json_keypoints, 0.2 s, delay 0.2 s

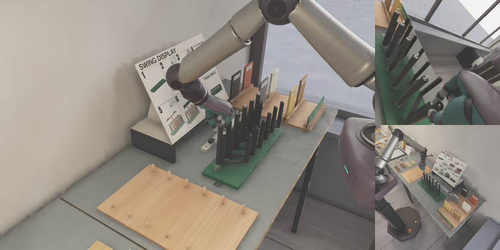R 478 -171 175, -11 -3 -99, -93 -34 11, 2, tips 16 34 123, 16 58 125, 6 45 62, -10 43 56, -22 41 51. Base. Camera 393 773 773, 17 -83 -53, -98 -21 1
{"arm": {"points": [491.2, -167.8, 294.5, 488.5, -167.5, 174.0, 467.6, -175.2, 176.6], "thumb": [16.2, 34.1, 123.5], "index": [15.8, 58.3, 125.0], "middle": [6.4, 44.6, 62.4], "ring": [-10.1, 43.1, 56.2], "little": [-21.7, 41.4, 51.2]}, "base": [0.0, 0.0, 0.000]}

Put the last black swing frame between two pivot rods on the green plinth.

{"arm": {"points": [491.1, -167.4, 283.9, 487.1, -167.5, 163.5, 468.4, -174.4, 165.8], "thumb": [15.1, 38.2, 122.6], "index": [16.8, 52.3, 123.0], "middle": [6.3, 44.7, 62.9], "ring": [-10.3, 42.6, 55.7], "little": [-21.3, 41.2, 51.4]}, "base": [0.1, 0.0, 0.000]}
